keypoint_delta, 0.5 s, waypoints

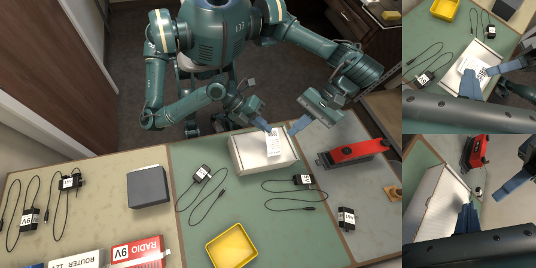R 218 526 279, 78 47 -42, 41 -89 -22, 0. L 276 485 248, -50 79 -36, -59 0 81, 0. Base. Camera 679, 1 90 44, 100 -1 0

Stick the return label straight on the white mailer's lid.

R495526498497505500500497498 L482534487497501503502501495
